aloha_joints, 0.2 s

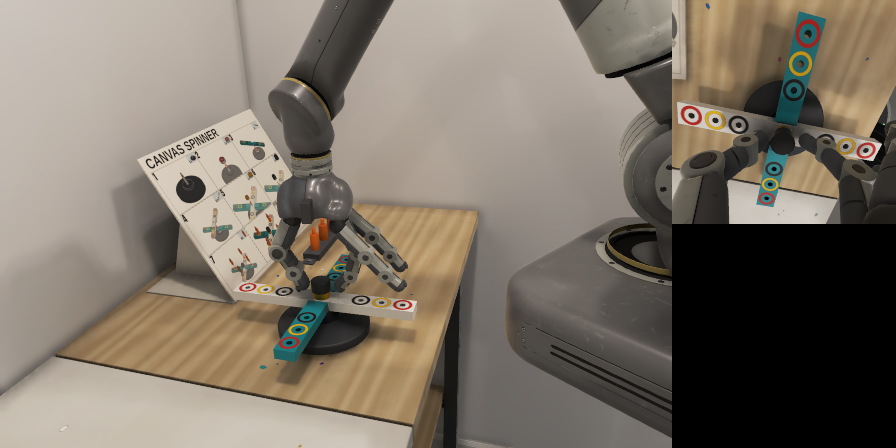R joints -30 24 -9 120 -5 42 143, 483 171 94, 1 -1 -100, -73 -69 0, 38, tips 0 -32 176, 30 122 159, 0 29 178, -30 122 159. Torso joints 758. Base. Camera -157 606 508, 74 -55 -39, -61 -79 -6
[-0.526, 0.414, -0.158, 2.097, -0.096, 0.735, 2.501, 0.25, 0.000, -0.032, 0.176, 0.030, 0.122, 0.159, 0.000, 0.029, 0.178, -0.030, 0.122, 0.159, 0.758, 0.000, 0.000, 0.000]

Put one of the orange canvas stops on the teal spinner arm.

[-0.526, 0.414, -0.158, 2.097, -0.096, 0.735, 2.501, 0.25, 0.000, -0.032, 0.176, 0.030, 0.124, 0.157, 0.000, 0.029, 0.178, -0.030, 0.123, 0.157, 0.758, 0.000, 0.000, 0.000]
